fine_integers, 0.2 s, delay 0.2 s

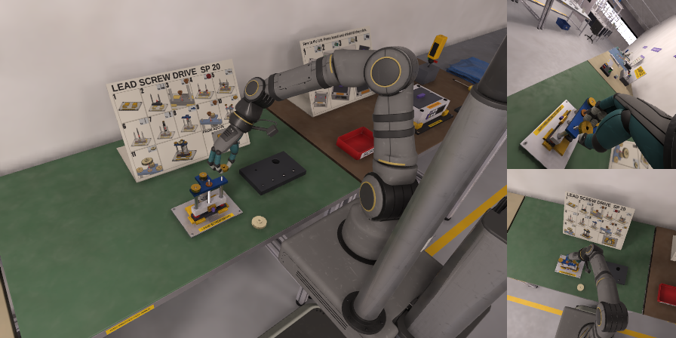R 415 194 160, 0 0 -100, 2 100 0, 18, tips 11 24 104, 21 54 105, 5 55 105. Base. Camera -170 599 788, 57 -49 -66, -59 -80 9
41538,19422,16007,373,31401,-39,1773,1119,2429,10434,2052,5438,10523,504,5486,10529,0,0,0

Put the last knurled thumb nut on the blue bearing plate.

41098,20309,14864,99,31401,-49,239,1136,3257,10227,1970,4968,10408,501,5044,10389,2,-16,1
